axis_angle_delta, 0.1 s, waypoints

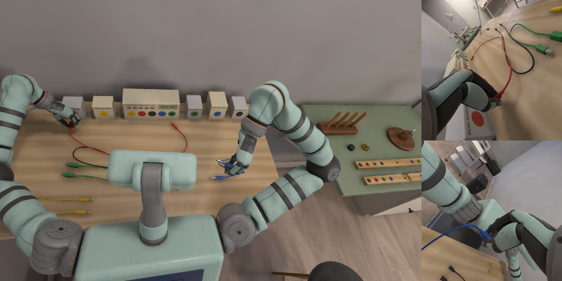R 275 -205 1107, 8 24 -97, -94 33 0, 9, tips 13 28 104, 18 50 105, 4 50 105. L 611 303 849, -1 -1 -100, 7 100 -1, 6, tips 12 -29 104, 15 -48 105, 3 -48 105. Base. Camera 3 -2 1653, 53 -24 -81, -15 -97 19

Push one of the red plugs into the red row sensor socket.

right position: 0.0 0.0 0.0; rotation: 0.21 0.32 0.92 0.7; gripper: 0.0; thumb: 0.1 2.2 -0.9; index: -0.1 -1.4 -0.6; middle: 0.0 -0.9 -0.4
left position: 0.0 0.0 0.0; rotation: 0.60 0.18 0.78 0.5; gripper: 0.0; thumb: 0.2 -2.4 -1.0; index: 0.1 1.6 -0.7; middle: 0.1 0.7 -0.3
base: 0.0 0.0 0.0
